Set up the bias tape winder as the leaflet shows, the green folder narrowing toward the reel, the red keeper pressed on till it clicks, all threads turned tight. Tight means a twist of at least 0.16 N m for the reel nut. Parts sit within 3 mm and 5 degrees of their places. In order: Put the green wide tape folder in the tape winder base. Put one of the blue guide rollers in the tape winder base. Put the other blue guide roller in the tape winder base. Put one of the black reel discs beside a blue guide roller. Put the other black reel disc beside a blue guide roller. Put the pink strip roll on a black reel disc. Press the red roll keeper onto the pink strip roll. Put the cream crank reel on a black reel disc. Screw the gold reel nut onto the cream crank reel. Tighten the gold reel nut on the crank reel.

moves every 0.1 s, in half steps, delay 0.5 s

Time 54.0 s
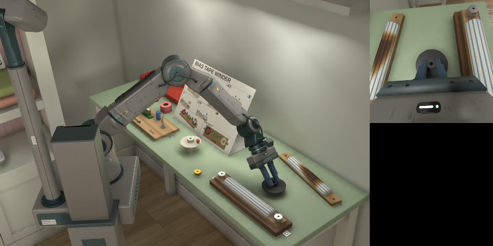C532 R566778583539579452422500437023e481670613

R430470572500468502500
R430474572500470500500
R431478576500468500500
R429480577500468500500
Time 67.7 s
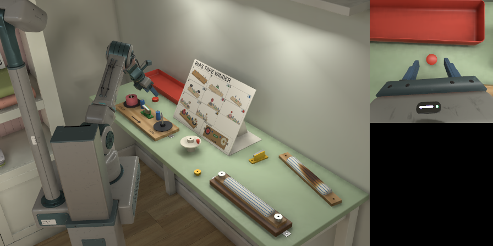C532 R442778768537586535568500426064e426681672

hold
R510518508500500500497
R518538513500500500492
R516550511
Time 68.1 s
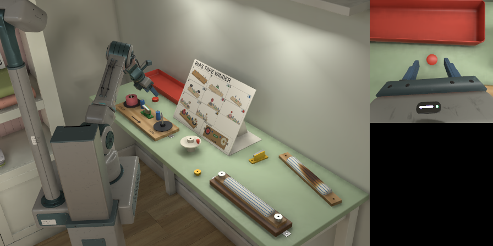C532 R442778768538586535568500427064e426681673

R506544506500500500492
R500526502
R500512500
hold
hold
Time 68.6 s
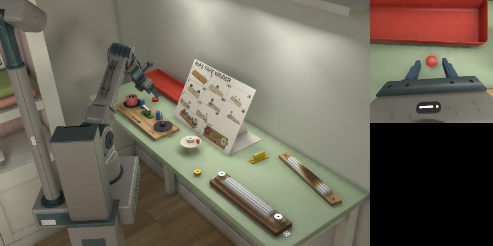C532 R445783770538586535568500427056e427687675

R500500500500500500477
R500500500
hold
hold
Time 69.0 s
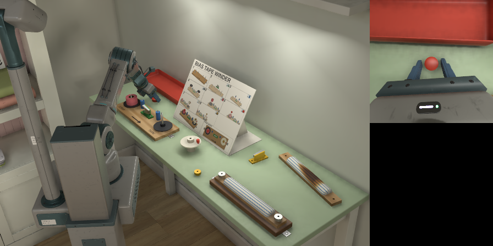C532 R445789770538586535568500426048e427689676

hold
hold
R496474496
R488446490498498500500
